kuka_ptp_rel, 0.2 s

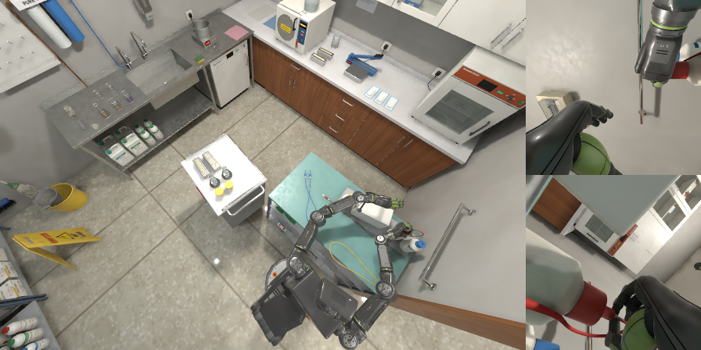R joints 107 -5 -133 50 -163 61 -146, 777 -78 212, 65 -75 13, 73 66 18, 0, tips 16 38 105, 19 53 109, 7 45 63, -10 43 56, -22 42 51. L joints 90 25 -58 44 130 -36 -107, 775 142 277, 90 -26 -34, 4 84 -54, 96, tips 15 12 123, 21 -106 124, 4 -106 125, -13 -107 122, -28 -104 102. Torso joints 293. Base. Camera -116 341 1513, 24 32 -91, 81 -59 1

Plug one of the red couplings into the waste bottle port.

R: PTP_REL {A1 0.11, A2 0.09, A3 0.03, A4 0.26, A5 -0.04, A6 0.15, A7 0.04}
R: SET_thumb({thumb_x -0.4, thumb_y -2.7, thumb_z 2.2})
R: SET_index({index_x -0.5, index_y 1.4, index_z 2.2})
L: PTP_REL {A1 -0.01, A2 0.13, A3 -0.07, A4 0.28, A5 -0.05, A6 0.12, A7 0.17}
